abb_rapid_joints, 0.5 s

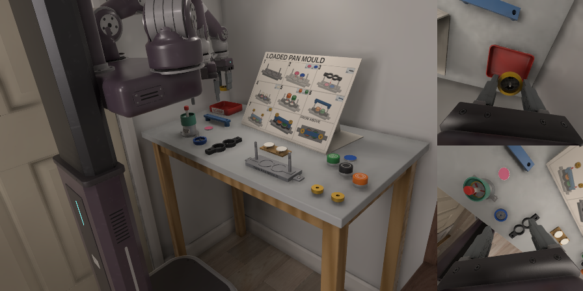R joints -41 19 42 102 0 17 168, 303 21 157, 0 -1 -100, 80 -60 0, 76. L joints 4 65 9 61 0 44 0, 585 226 117, 1 0 -100, -7 100 0, 49. Torso joints 809. Base. Camera -385 -835 449, 59 70 -40, 73 -68 -10
T_ROB_R: MoveAbsJ [-40.9,19.1,41.6,102.2,-0.4,17.3,168.3], vmax, fine, tool0;
T_ROB_R: g_MoveTo 76.4;
T_ROB_L: MoveAbsJ [4.0,64.9,9.4,60.7,0.0,44.2,0.1], vmax, fine, tool0;
T_ROB_L: g_MoveTo 49.5;
Set_torso [808.9];
Set_base [0.0,0.0,0.0];

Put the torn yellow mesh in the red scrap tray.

T_ROB_R: MoveAbsJ [-40.7,19.2,41.6,102.1,0.1,17.4,167.4], vmax, fine, tool0;
T_ROB_L: MoveAbsJ [3.8,66.8,10.1,60.0,0.0,42.4,0.3], vmax, fine, tool0;
T_ROB_L: g_MoveTo 45.0;
